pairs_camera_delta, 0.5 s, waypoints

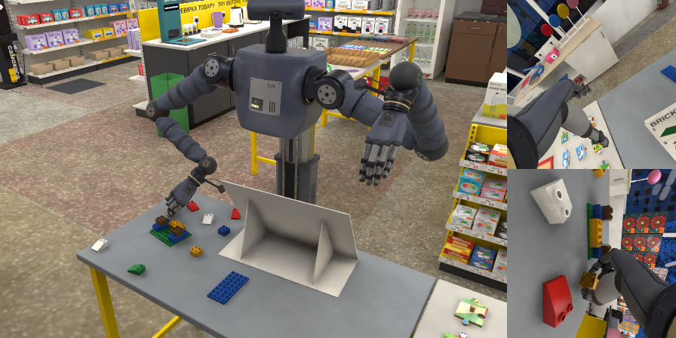R -313 161 1658, -64 60 47, -22 45 -87, 19, tips 15 22 124, 15 70 125, 7 43 74, -10 40 66, -22 39 60. L 285 -2 1016, 2 89 45, 56 -38 73, 96, tips 15 12 123, 21 -106 124, 4 -106 125, -13 -107 122, -28 -104 102. Base. Camera 907, -2 -89 -45

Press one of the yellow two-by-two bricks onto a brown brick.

R: position x=+0 y=+0 z=+0 grip=-18 thumb thumb_x=+1 thumb_y=+12 thumb_z=-2 index index_x=+1 index_y=-14 index_z=-3 middle middle_x=+0 middle_y=+0 middle_z=-2 ring ring_x=+0 ring_y=+0 ring_z=-2 little little_x=+1 little_y=+0 little_z=-2 | base forward=+0 left=+0 turn_left=+0.0
